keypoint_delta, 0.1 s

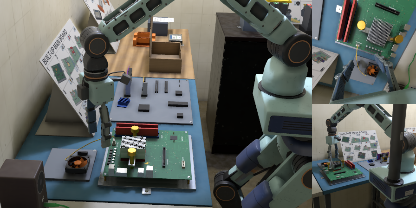R -145 643 988, 1 100 0, 54 0 -84, 76. Base. Camera 727, 2 48 88, 100 -3 0

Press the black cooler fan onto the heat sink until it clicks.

R487499484477499483518500518
